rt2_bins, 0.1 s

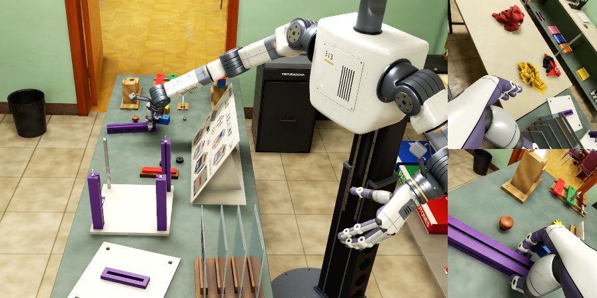R 372 -771 27, 12 -6 -99, -40 -92 0, 26, tips 15 25 124, 24 66 125, 7 66 125, -10 40 60, -21 39 54. L 428 381 422, 36 -79 -49, -72 -57 39, 96, tips 15 12 123, 21 -106 124, 4 -106 125, -13 -107 122, -28 -104 102. Base. Camera 1145 944 1134, -47 -70 -54, -85 53 5

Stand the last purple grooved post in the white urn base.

0 129 128 141 129 130 128 225 128 128 128 128 128 128 128 128 128 128 128 128 128 128 128 128 128 128 128 128 128 0 128 128 128 128 128 128 128 128 128 128 128 128 128 128 128 128 128 128
